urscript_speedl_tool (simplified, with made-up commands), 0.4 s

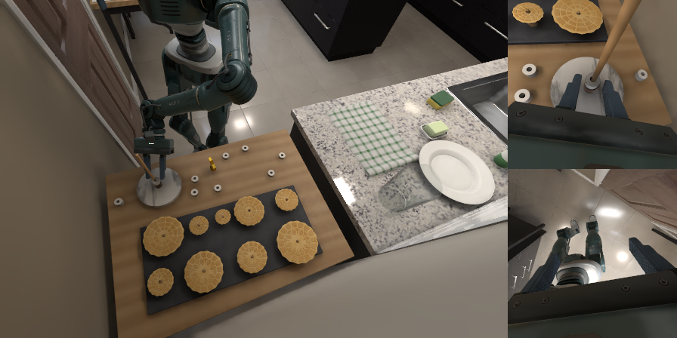R -488 395 797, 0 100 0, -88 0 47, 110. L -280 686 339, -1 64 -76, -100 1 2, 35. Base. Camera 758, 6 88 48, 100 -7 0

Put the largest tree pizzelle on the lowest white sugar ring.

right: speedl(in_tool([0.000, 0.000, 0.000, 0.00, 0.00, 0.00]), a=5)
right: rq_move(0)
left: speedl(in_tool([0.015, -0.091, -0.088, 0.09, 0.18, -0.50]), a=5)
left: rq_move(80)
set_base([0.000, 0.000, 0.000])
